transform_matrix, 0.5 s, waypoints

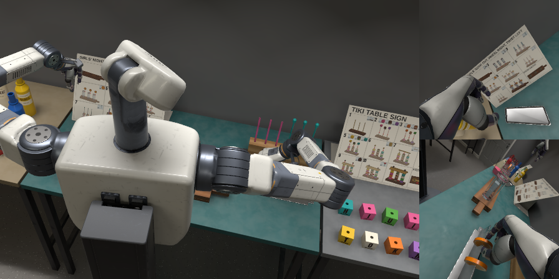R 461 -388 99, 0 0 -100, 13 99 0, 10, tips 16 29 124, 15 65 125, 7 43 74, -10 40 66, -22 39 60. L 622 361 313, 0 0 -100, -99 17 0, 27, tips 15 -18 124, 15 -76 126, 7 -44 74, -10 -40 66, -21 -39 59. Base. Camera -561 -174 1281, 71 1 -71, 8 -99 7
right matrix: -0.992 0.128 -0.003 0.461 0.128 0.992 -0.003 -0.388 0.002 -0.003 -1.000 0.099; gripper: 0.010; thumb: 0.016 0.029 0.124; index: 0.015 0.065 0.125; middle: 0.007 0.043 0.074; ring: -0.010 0.040 0.066; little: -0.022 0.039 0.060
left matrix: -0.166 -0.986 0.000 0.622 -0.986 0.166 -0.003 0.361 0.003 0.000 -1.000 0.313; gripper: 0.027; thumb: 0.015 -0.018 0.124; index: 0.015 -0.076 0.126; middle: 0.007 -0.044 0.074; ring: -0.010 -0.040 0.066; little: -0.021 -0.039 0.059
base: 0.000 0.000 0.000

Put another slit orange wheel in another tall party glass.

right matrix: -0.992 0.128 -0.001 0.460 0.128 0.992 -0.004 -0.387 0.001 -0.004 -1.000 0.098; gripper: 0.004; thumb: 0.015 0.034 0.124; index: 0.015 0.062 0.125; ring: -0.010 0.040 0.065; little: -0.021 0.039 0.060
left matrix: -0.166 -0.986 0.000 0.622 -0.986 0.166 -0.004 0.361 0.004 -0.001 -1.000 0.313; thumb: 0.015 -0.017 0.124; middle: 0.007 -0.044 0.073
